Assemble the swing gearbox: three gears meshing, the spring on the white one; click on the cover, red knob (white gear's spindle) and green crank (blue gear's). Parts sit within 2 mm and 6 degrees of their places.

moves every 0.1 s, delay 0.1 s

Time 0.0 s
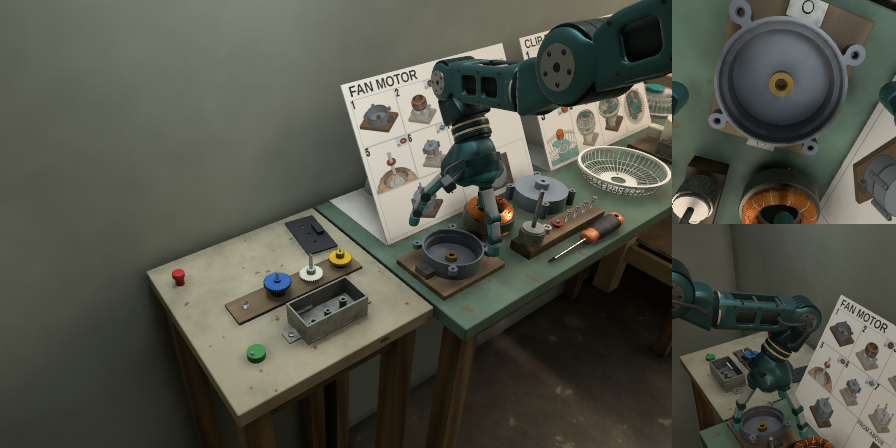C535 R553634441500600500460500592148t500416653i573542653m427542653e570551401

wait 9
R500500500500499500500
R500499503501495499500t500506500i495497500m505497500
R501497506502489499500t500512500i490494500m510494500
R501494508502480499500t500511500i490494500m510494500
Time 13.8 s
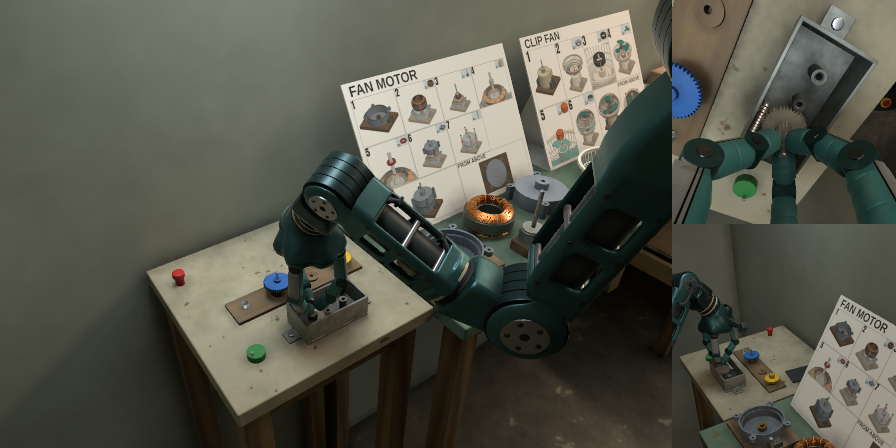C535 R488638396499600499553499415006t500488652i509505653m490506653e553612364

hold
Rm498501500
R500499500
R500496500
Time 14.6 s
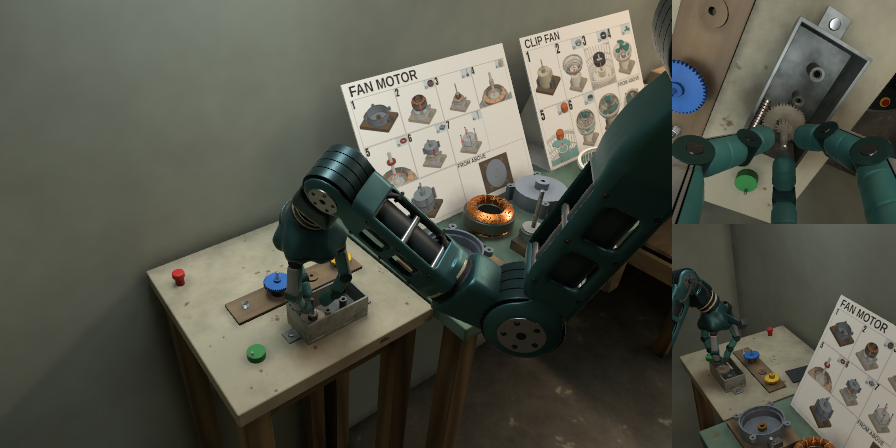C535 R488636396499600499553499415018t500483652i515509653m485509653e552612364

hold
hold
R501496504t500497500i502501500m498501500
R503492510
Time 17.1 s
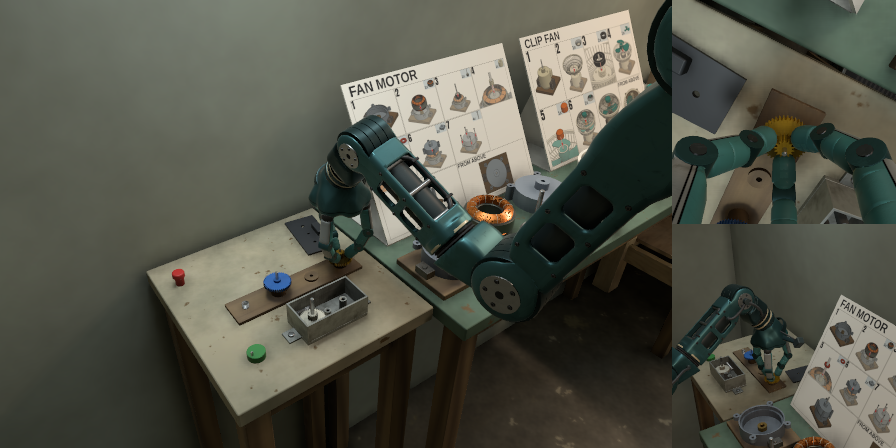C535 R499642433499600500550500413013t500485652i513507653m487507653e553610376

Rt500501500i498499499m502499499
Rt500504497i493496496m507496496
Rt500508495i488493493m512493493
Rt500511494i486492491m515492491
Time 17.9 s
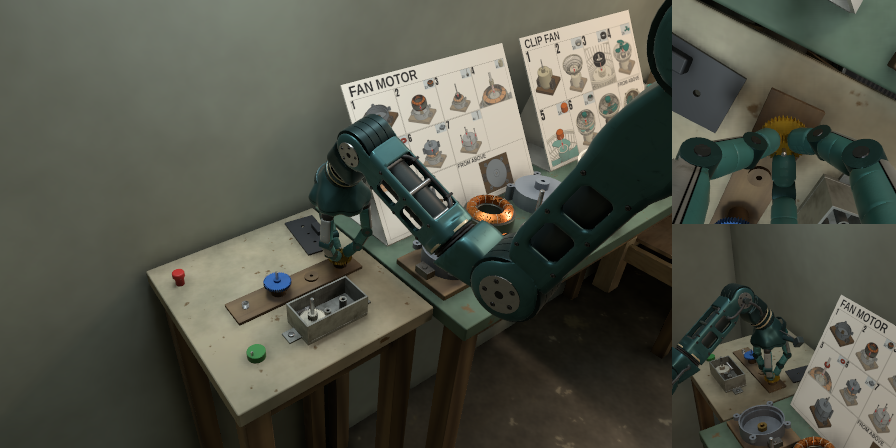C535 R499641432499600500550500413008t500488652i511506652m489506652e553610376

R500484500
R500488500
R500494500
hold
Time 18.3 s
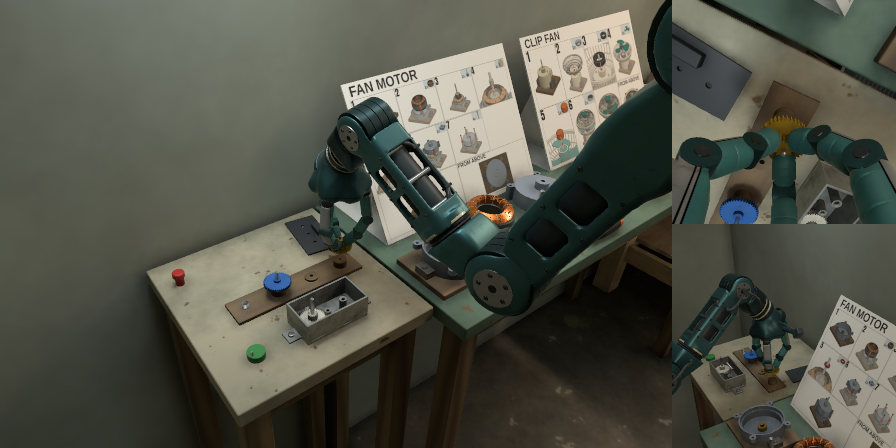C535 R499636433499600500550500413008t500488652i511506652m489506652e552609378

hold
R499495496500499500500
R499489491500496500500
R497486480500493500500
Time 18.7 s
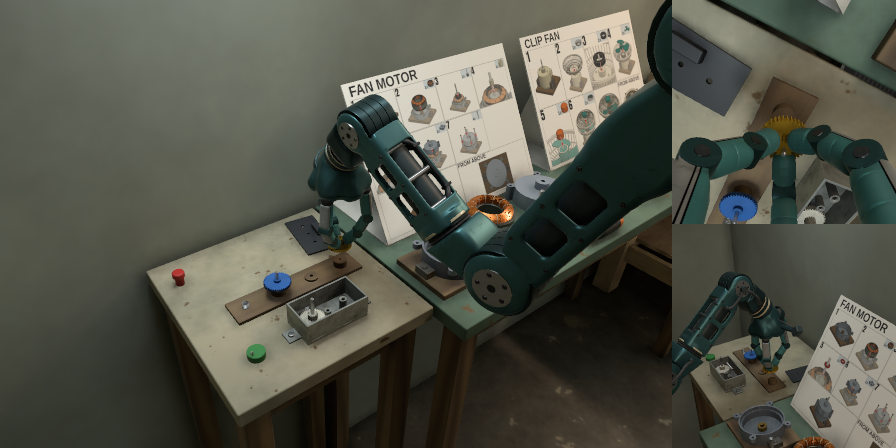C535 R499634431499600500551500414008t500488652i511506652m489506652e551609378

R495487468499490500500
R493491458499488500500
R492495453499487500500
R493499454499487500500
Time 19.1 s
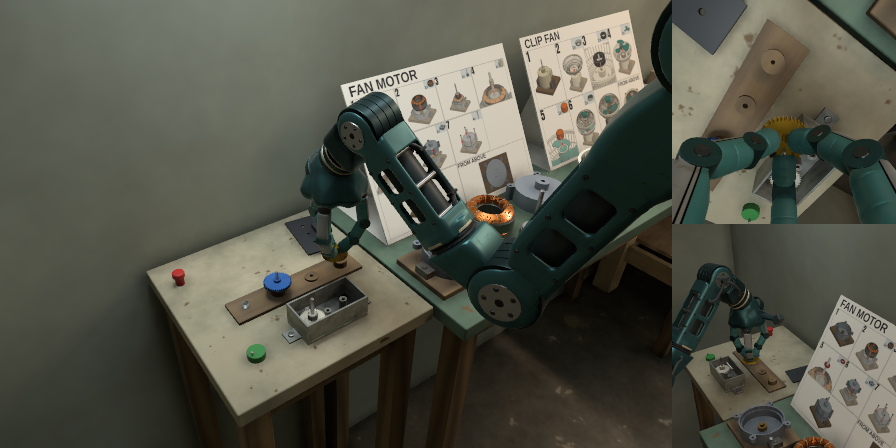C535 R496629416499600500564500423008t500488652i511506652m489506652e552610374

R494504460499489501500
R496509472499492501500
R497512485499495500500
R499513494499497500500
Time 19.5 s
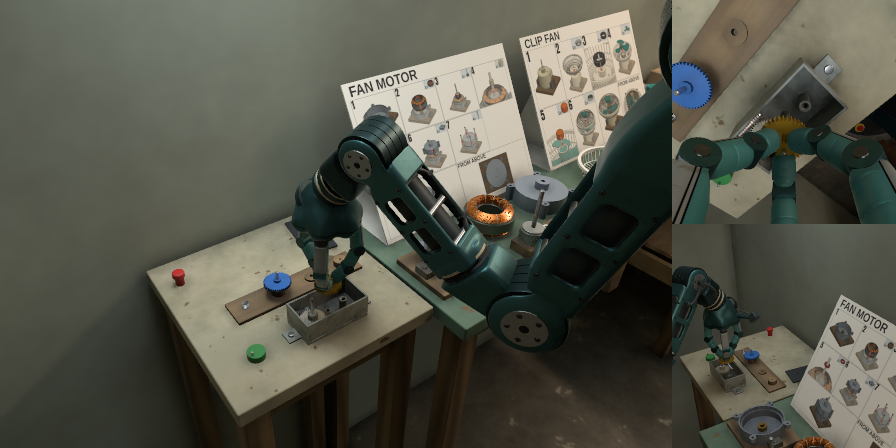C535 R494631401499600499575500433008t500488652i511506652m489506652e555613366

R500513498
R500512500
R500512500
R500512500
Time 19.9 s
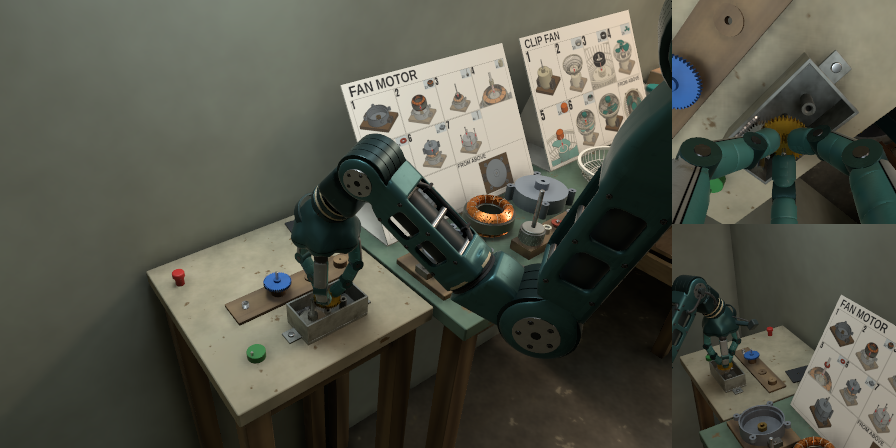C535 R494637400499600498576500435008t500488652i511506652m489506652e558614365

R500511500
R500508501
R500506500
R500503500
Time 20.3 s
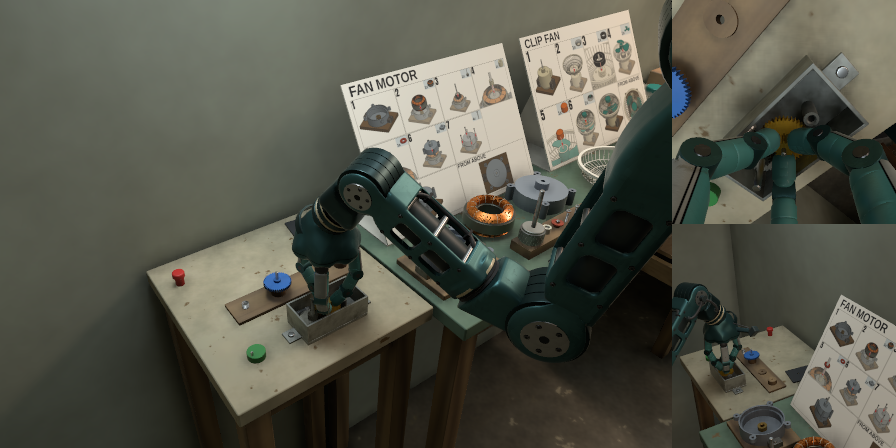C535 R494641400499600498576500435008t500488652i511506652m489506652e560614364

Ri488493493
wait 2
Rt500505498i494496497m507496496
Rt500499500i499500500m501500500
Ri501500500m499500500
Rt500498500i501501500m499501500
Rt500498500i502501500m498501500
Rt500498500i502501500m498501500
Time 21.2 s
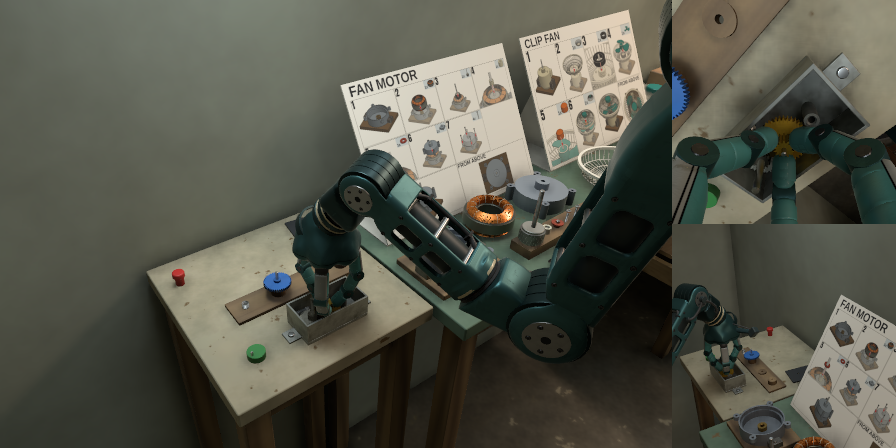C535 R494642400499600498576500435012t500485652i512507652m488507653e561614363

Ri502501500m498501500
Ri502501500m498501500
R500498500i502501500m498501500
R500492500t500499500i502501500
R500488500
R500488500
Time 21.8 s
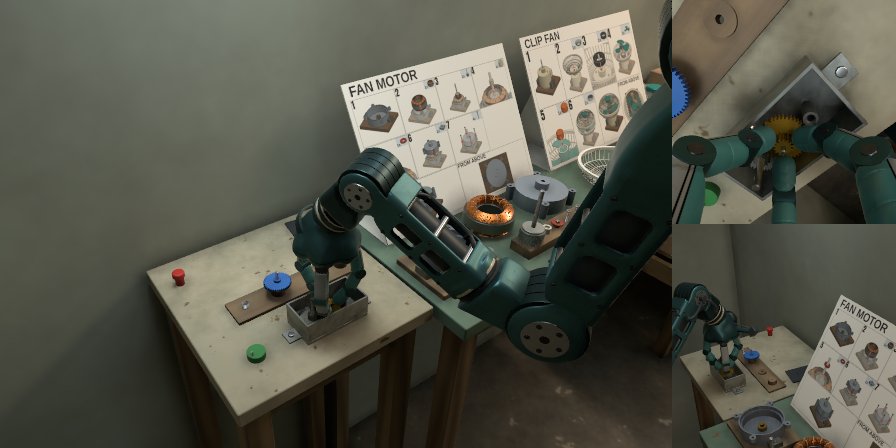C535 R494640400499600498576500435017t500484652i514508652m485508652e560614364

R500491500
hold
R500499500
hold
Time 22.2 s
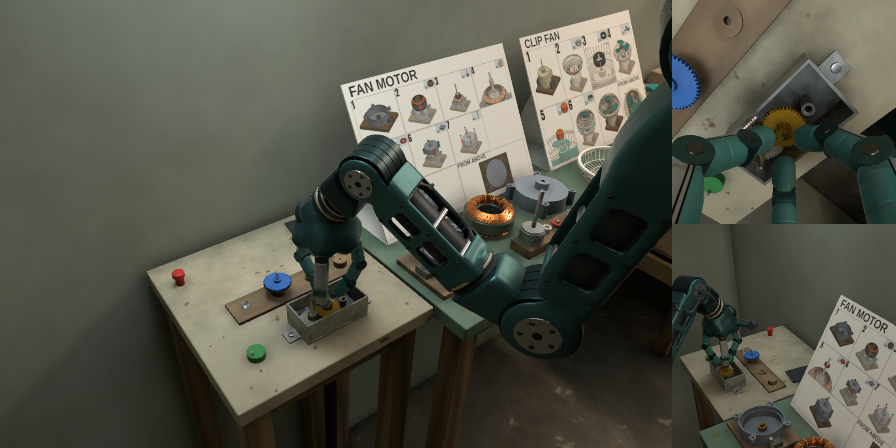C535 R494637400498600498576500435018t500483652i515509652m485509652e559614365

Rt500499500
R499497501500501500500
R497492502500503500500
R491487506500504500500
R483486511500506499500
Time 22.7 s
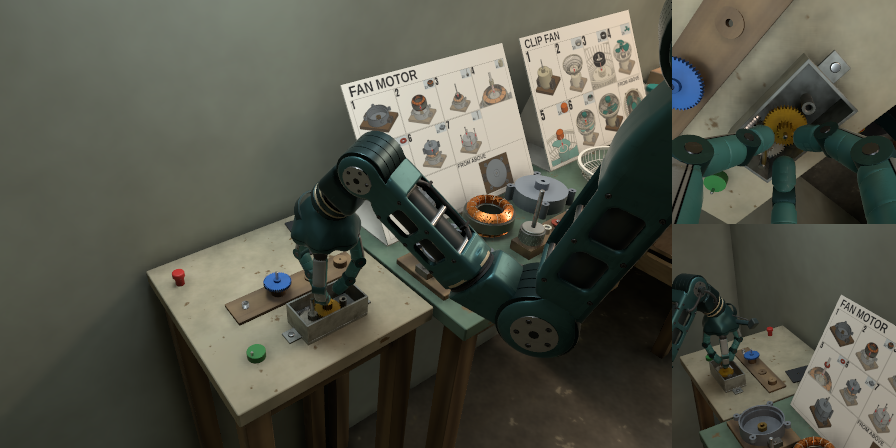C535 R494635401498600498574500433018t500482652i515509652m485509652e557613365

R475489518501509499500
R467495523501510499500
R466502524501510500500
R471507521501509500500
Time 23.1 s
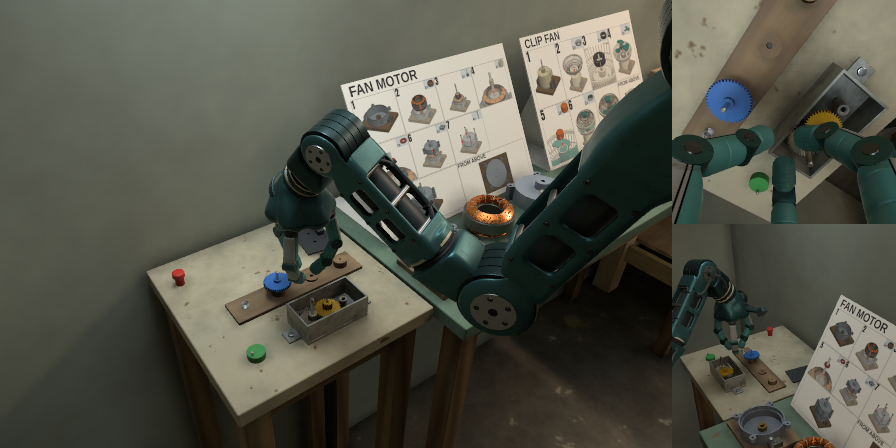C535 R483630408500600499566500425018t500482652i515509652m485509652e545609371

R480512515501507500500
R490515507501505500500
R497516502
R499515501
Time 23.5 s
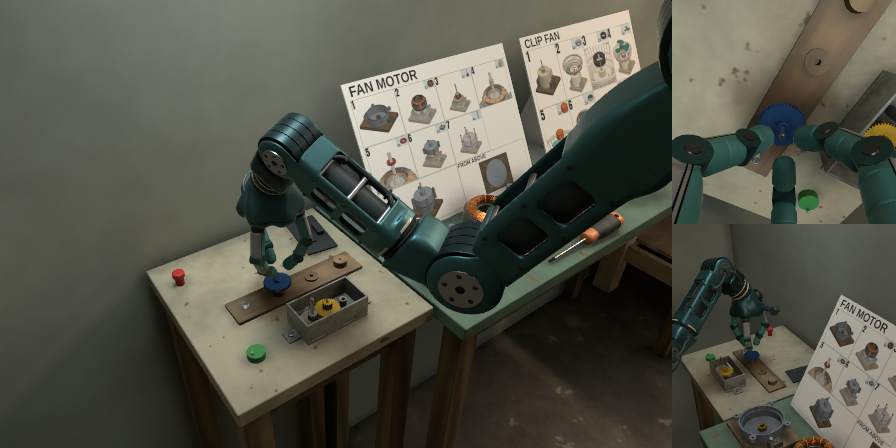C535 R474635415501600500557499418018t500482652i515509652m485509652e538605374

R500511500
hold
hold
hold
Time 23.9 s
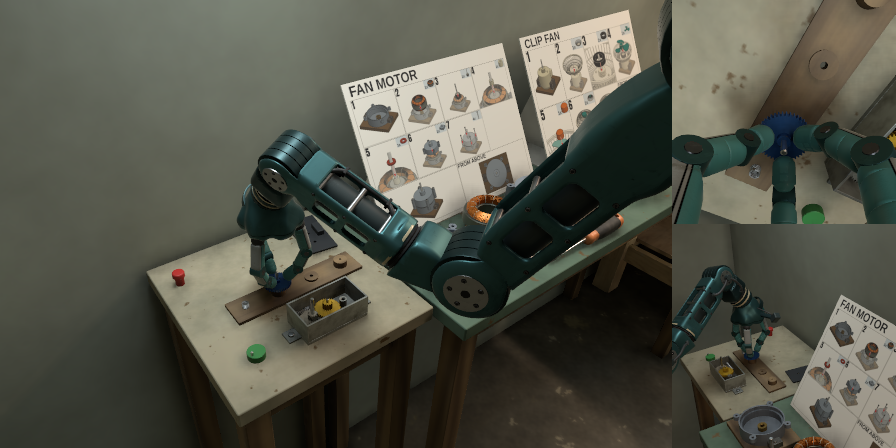C535 R473640415500600500557500418018t500482652i515509652m485509652e539606374

Rt500504500i497498500m504498500
hold
Rt500504500m504498500
R500500501t500504500i497498500m504497500
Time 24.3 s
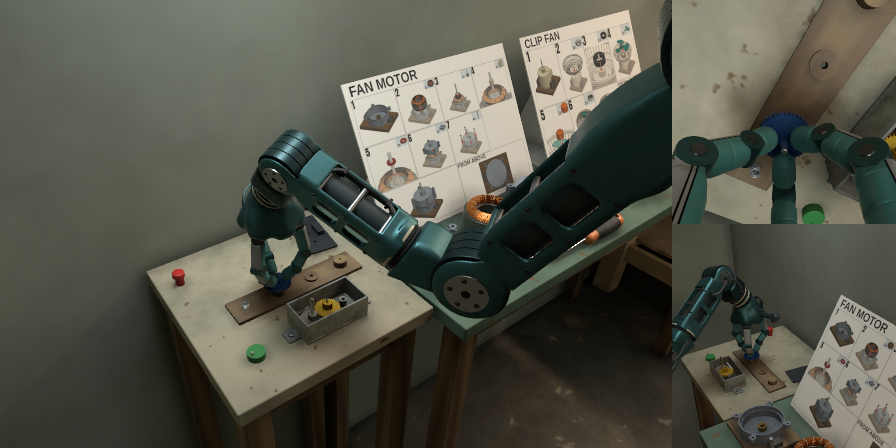C535 R473640415500600500557500418012t500486652i513507652m488507652e539606373

Rt500504500i497498500m504497500
Rt500504501i497498501m505497500
Rt500504501i496498501m505497500
Rt500505500i496498500m501500499
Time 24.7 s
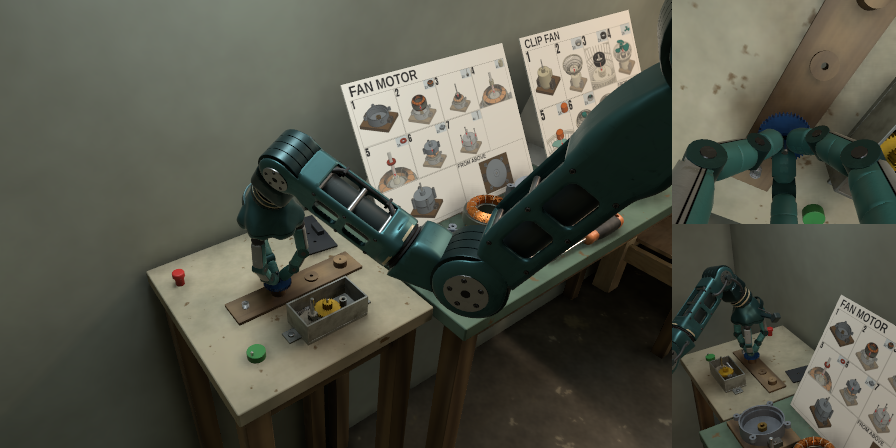C535 R473640415500600500557500418004t500490653i510506653m492505653e539606374

R500497500t500502499i498499499m503498499
R500493500t500505497i494497496m507496496
R500489500t500507496i491495494m511494494
R500485500
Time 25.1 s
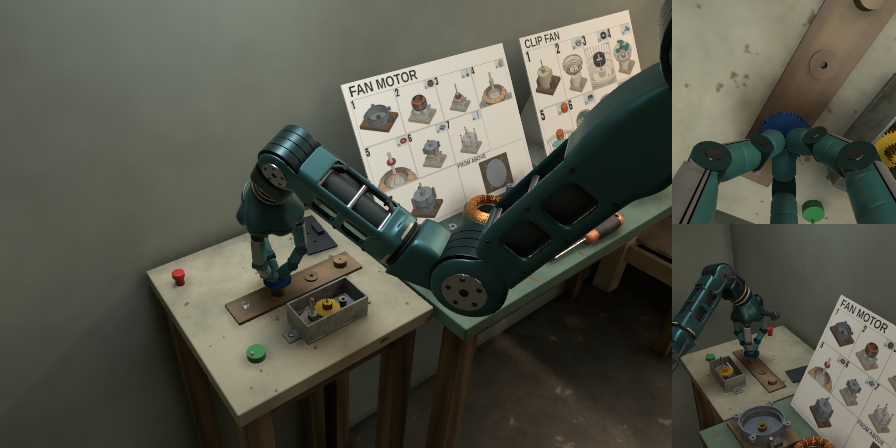C535 R473638415500600500557500418001t500492653i509505653m493504653e539605374

R500484500
R501487500m509495495
R500492500
R500496500
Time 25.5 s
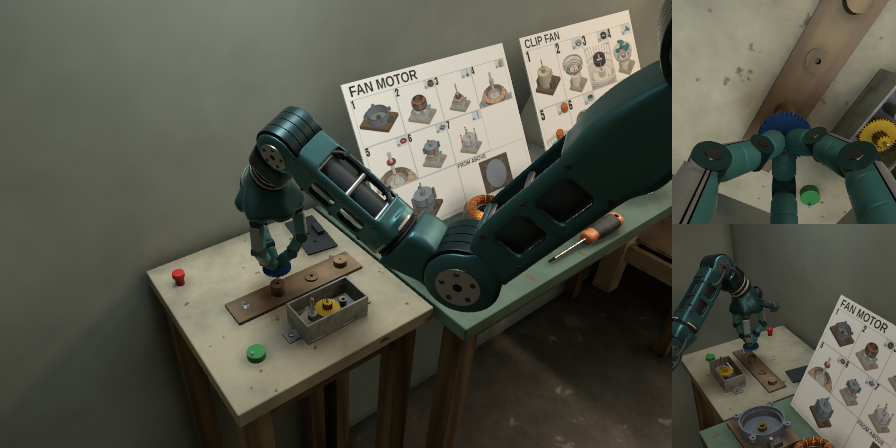C535 R473632415500600500557500418000t500492653i508505652m493504653e537604375

hold
hold
hold
R503494499
R509488497
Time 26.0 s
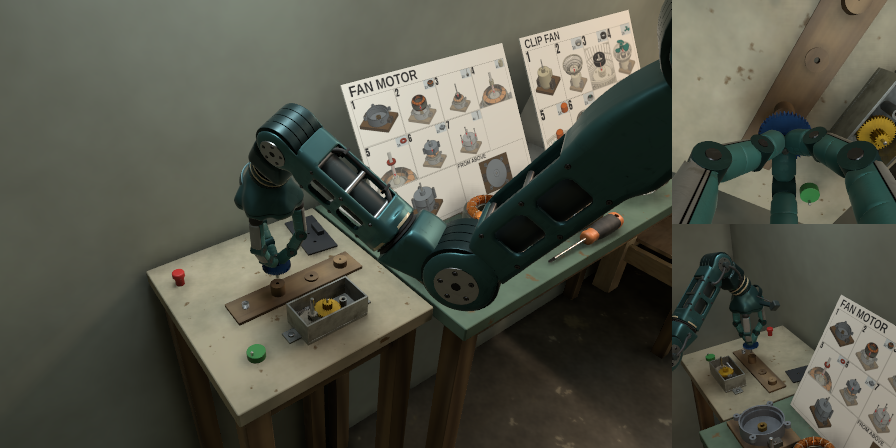C535 R473631415500600500557500418000t500492653i508505652m493504653e536604375

R521485492500501500500
R532487487
R541491483500501500500
R545496482500501500500t500507496i490495495m510494494
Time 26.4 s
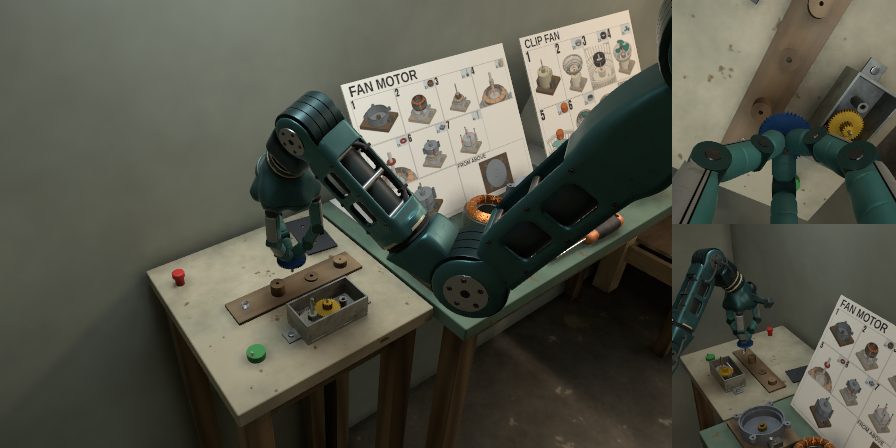C535 R482625411500600501556501417000t500492653i508505652m493504653e540606373

R539503485t500508495i489494494m512494493
R528509489t500509495i489494493
R515513493499501499500t500507496i490495494m510494494
R505514497t500505497i492496495m509495495
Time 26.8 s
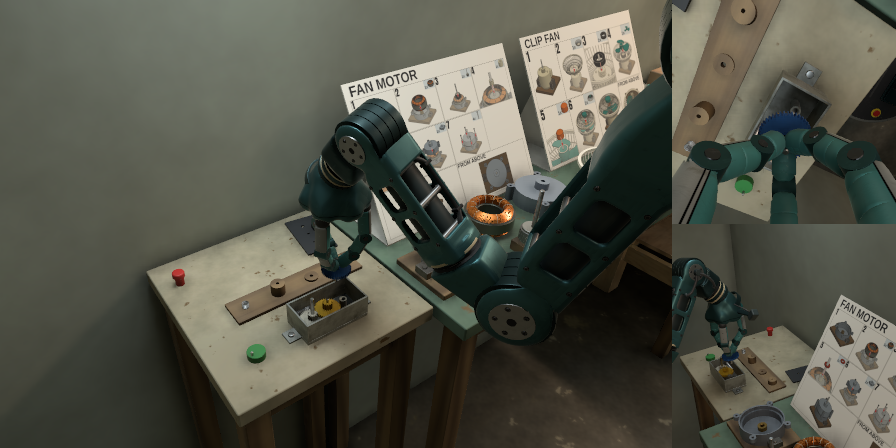C535 R498626405499600501555501417000t500492652i508505653m493504653e553612367

R500514500i492496495
R500513500
R500513500m508496495
R500513500
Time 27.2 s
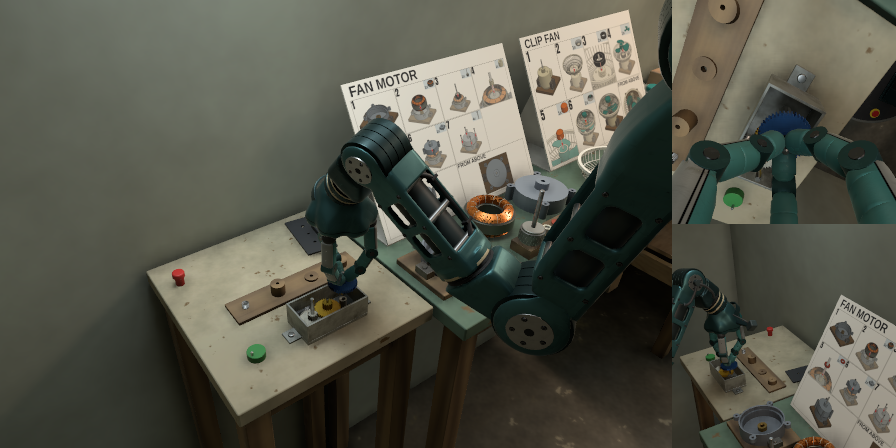C535 R500632404500600500555500416000t500492652i509505652m494504653e557613365

R500512500
R500511500
R500508500
R500505500
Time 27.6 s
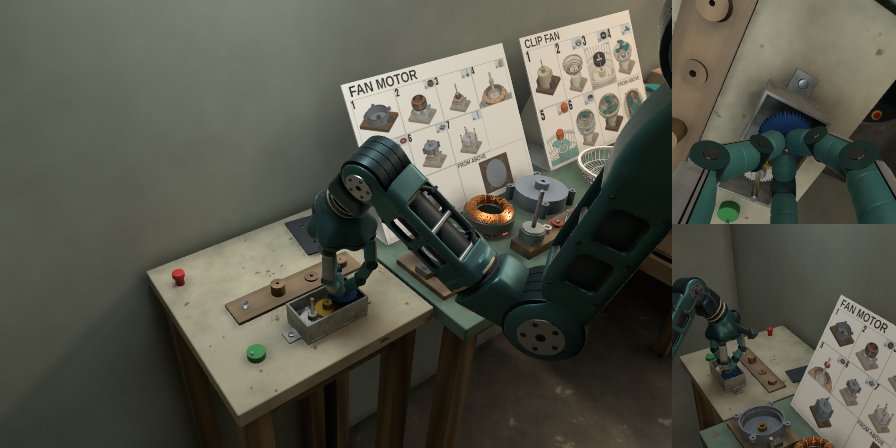C535 R500638404500600500555500416000t500492652i509505652m493504652e560614364

R500503500
hold
hold
Rt500504498i494497497m506497497
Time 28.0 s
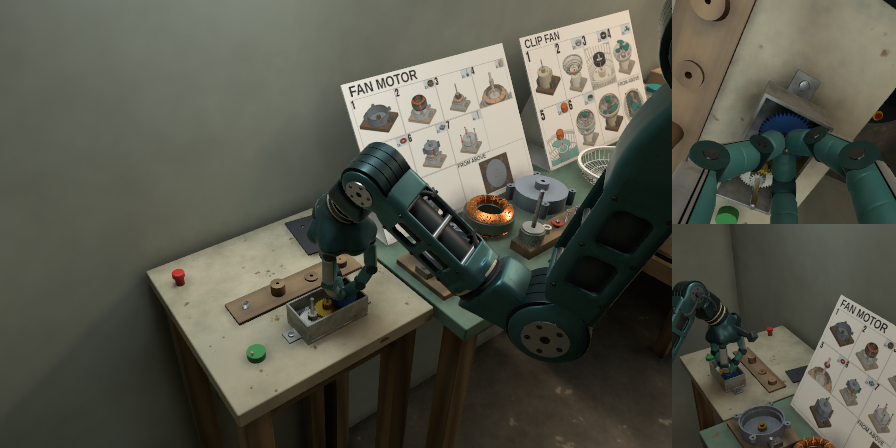C535 R500639404500600500555500416000t500492652i509505652m493504652e561614364

Rt500501499i498499499m502499499
Rt500499500i501500500m499500500
Rt500499500i501501500m499501500
Rt500498500i502501500m498501500
Rt500498500i502501500m498501500
Rt500494500i505503500m494503500
Rt500494500m494504500
Rt500495500i503502500
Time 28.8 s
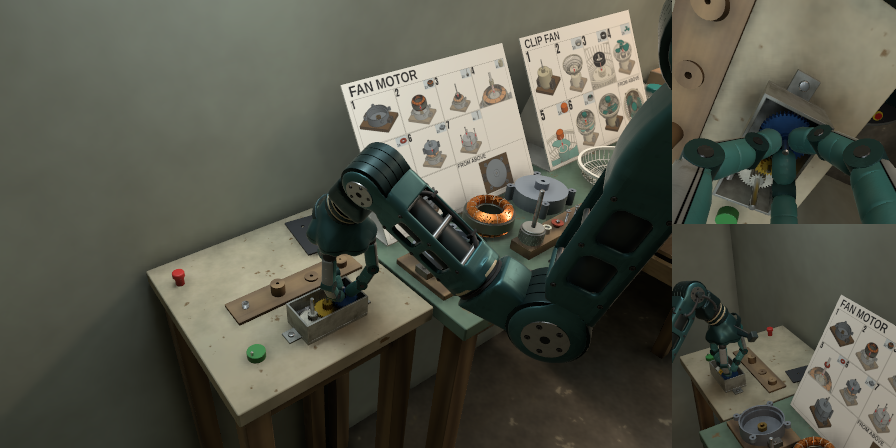C535 R500639404500600500555500416009t500488652i512507652m490506653e561614364

hold
R500499500
R500496500
R500493500
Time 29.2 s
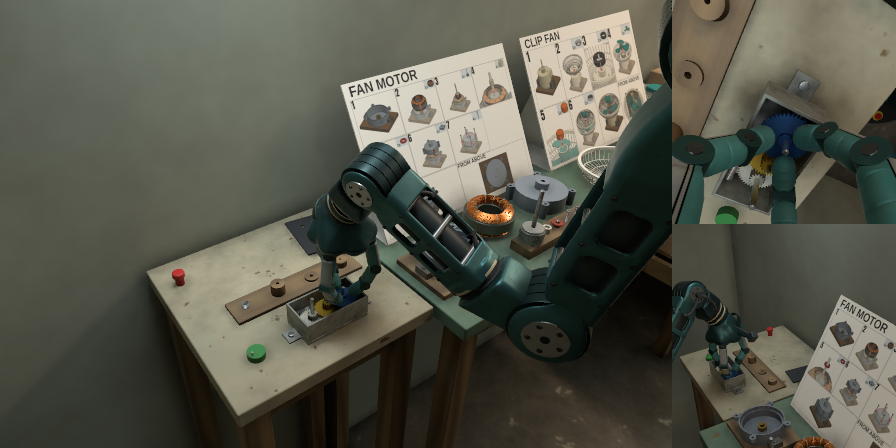C535 R500639404500600500555500416018t500483652i515509652m485509653e561614364

R500492500
R500492500
R500495500
hold
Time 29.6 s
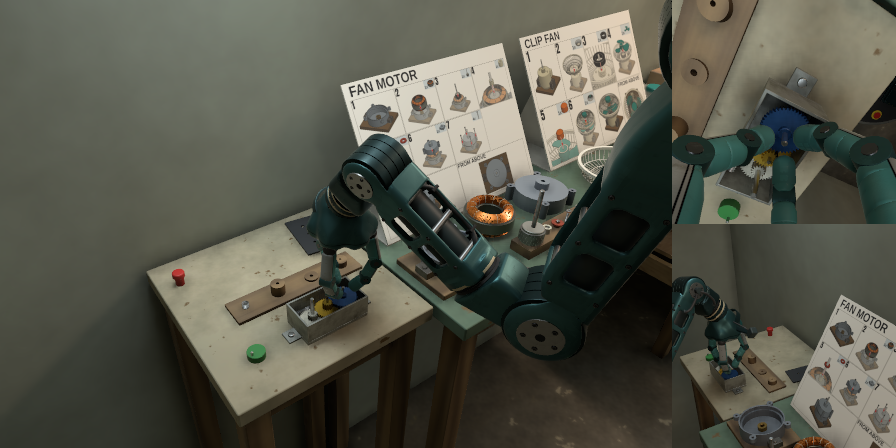C535 R500636404500600500555500416018t500483652i515509652m485509653e559614364

hold
R494496501
R487492501
R475494501500499500500
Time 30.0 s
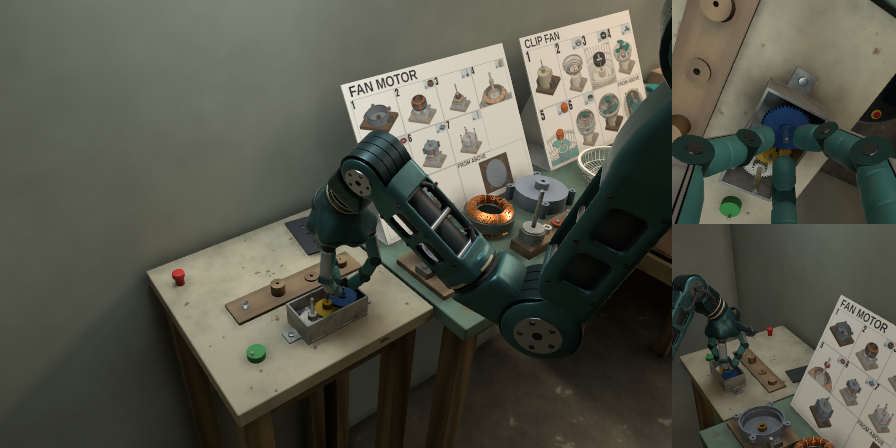C535 R499635404500600500555500416018t500483652i515509652m485509653e558613365

R463497502
R454501502
R450505503500499500500
R449511503
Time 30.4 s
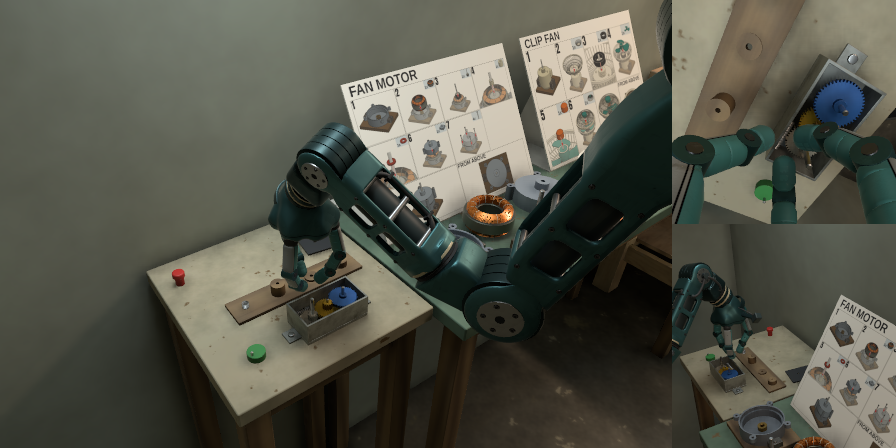C535 R484633405500600500555500417018t500483652i515509652m485509653e546609368

R453515502
R465520501
R477523501500499501500
R489521501
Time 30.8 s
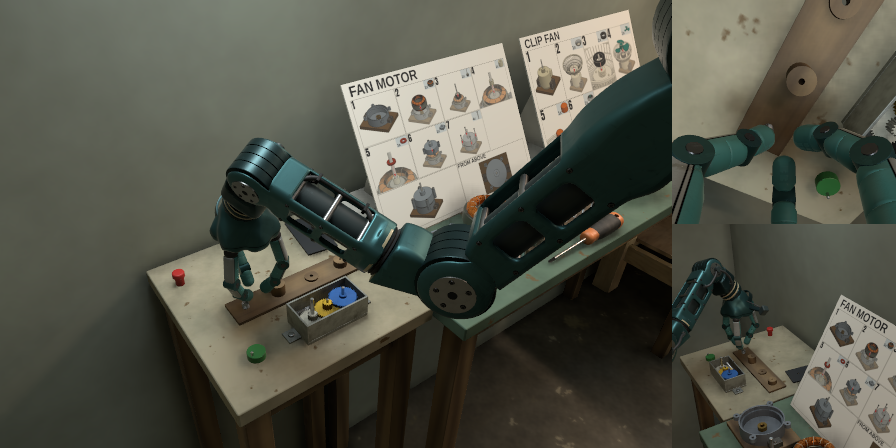C535 R464640406501600500556499417018t500483652i515509652m485509653e533603371

R497516501
R501509500
R501503500
hold
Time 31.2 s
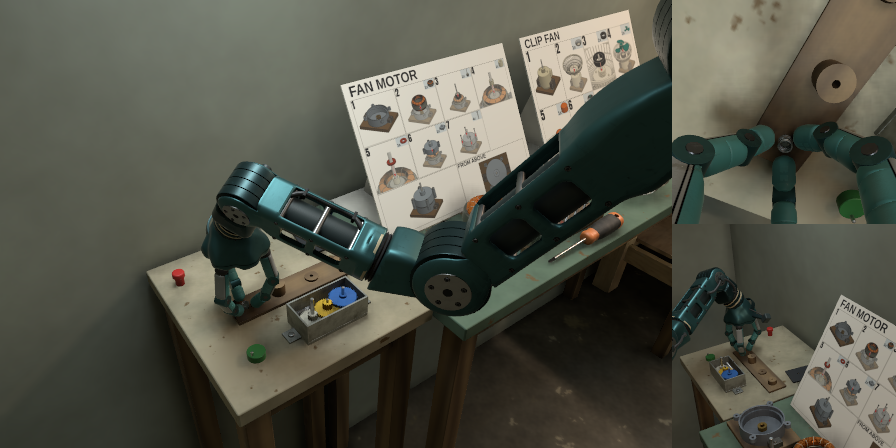C535 R461647406500600500557500418018t500483652i515509652m485509653e532602371

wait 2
Rt500502500i498499500m502499500
Rt500504500i496498500m504497500
Rt500504500
Rt500504500i496498500m504497500
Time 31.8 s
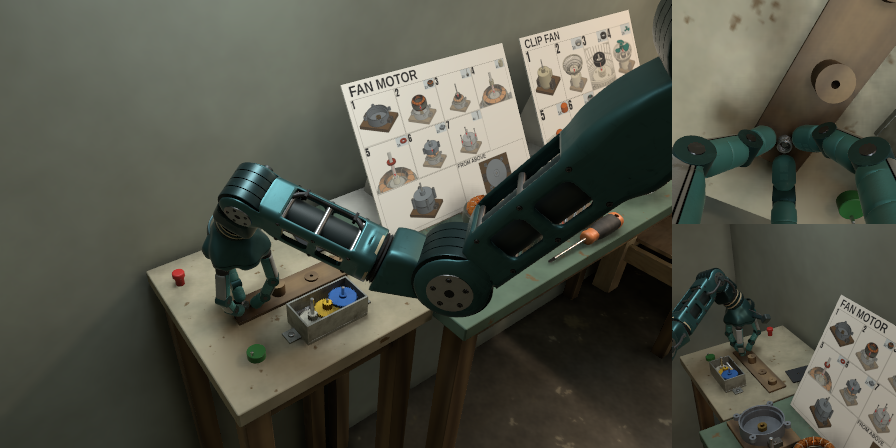C535 R461647406500600500557500418015t500485652i514508652m487508653e532602371

Rt500504500i496498500m505497500
Rt500501500i499499499m502499499
Rt500502498i496497497m504497497
hold
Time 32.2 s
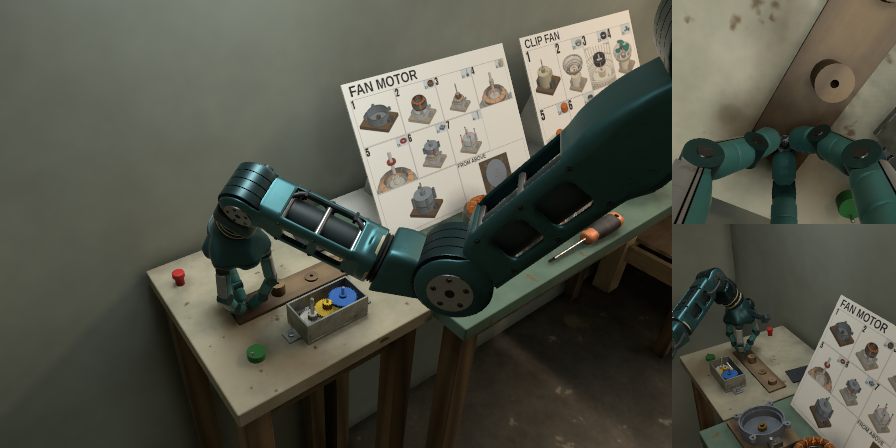C535 R461647406500600500557500418009t500487653i512507653m489506653e532602371

hold
hold
R500495500
R500490500
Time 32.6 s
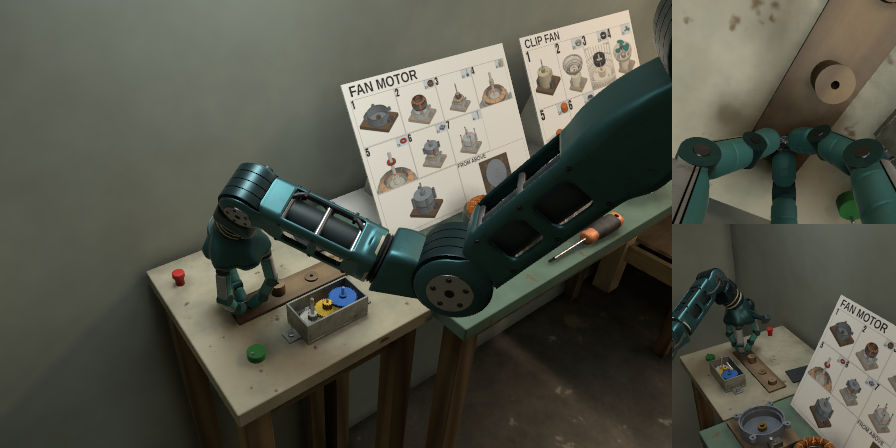C535 R461647406500600500557500418008t500487652i511506652m490506652e532602371

R500488500
R500490500
R500494500
hold
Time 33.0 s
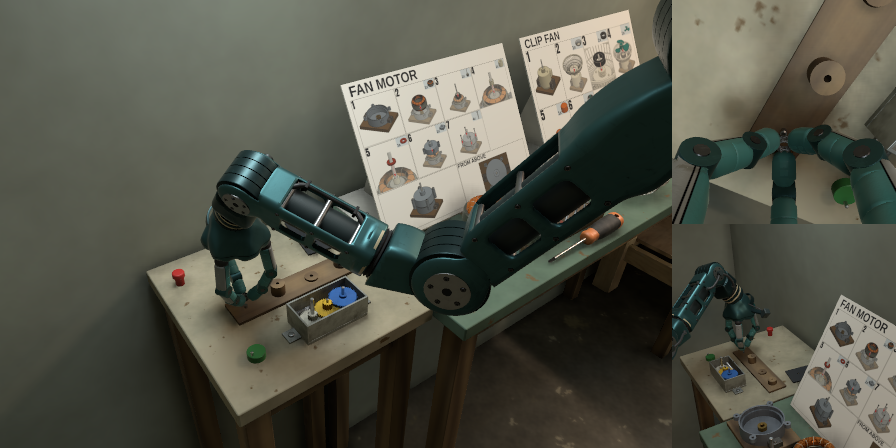C535 R461642406500600500557500418008t500487652i511506652m490506652e532602371

hold
R501493500
R504485499500499500500
R512477496500498500500
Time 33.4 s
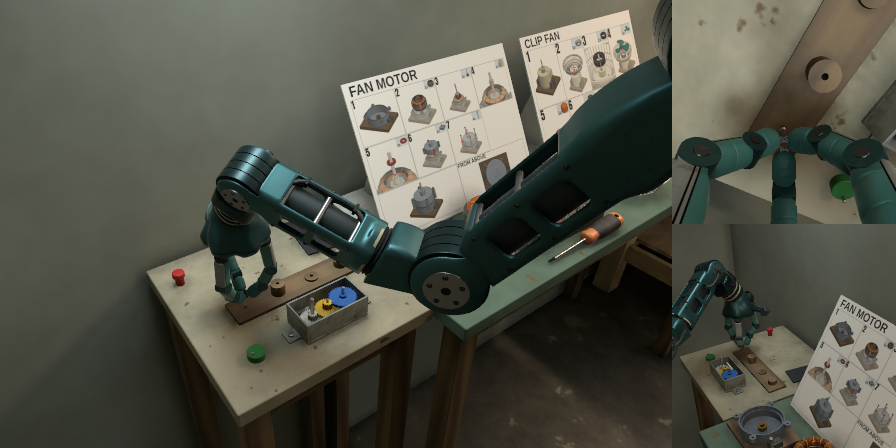C535 R462640406500600500557500418008t500487652i511506652m490506652e531602371

R522473492500498500500
R532474488500497500500
R540478485500496499500
R542486484500497499500
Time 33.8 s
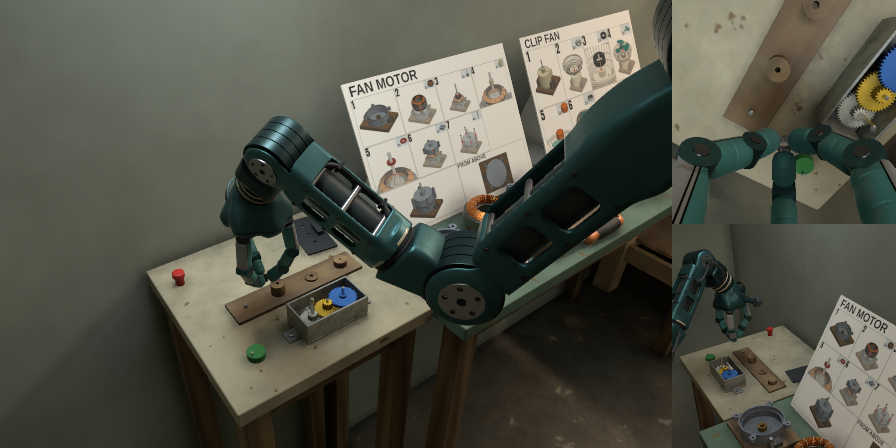C535 R472629402499600500560501420008t500487652i511506652m490506652e536605370

R538494485500497499500
R528502490
R517509494499499499500
R507513497499499499500
